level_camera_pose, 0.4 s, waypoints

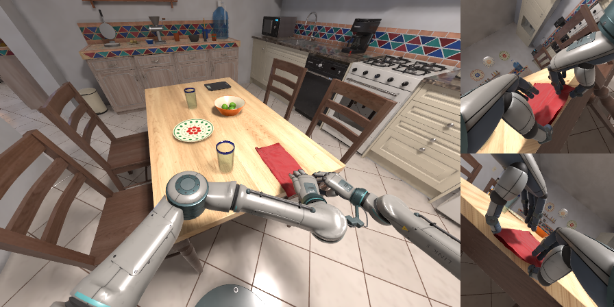R 338 529 367, -37 80 48, -49 -60 63, 19, tips 14 31 122, 21 65 123, 4 65 123, -13 65 120, -28 67 108. L 269 497 335, 6 88 47, -11 48 -87, 70, tips 15 -5 122, 21 -90 123, 4 -90 123, -12 -90 120, -28 -91 104. Camera 540, 0 69 73, 100 0 0
R584632342463580548451440563019t500500500i500500500m500500500r500500500l500500500 L567624334506588547489548413070t500500500i500500500m500500500r500500500l500500500

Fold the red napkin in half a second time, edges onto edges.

R585631340463580548451440563035t500490500i500509500m500509500r500509500l500509500 Ll500501501
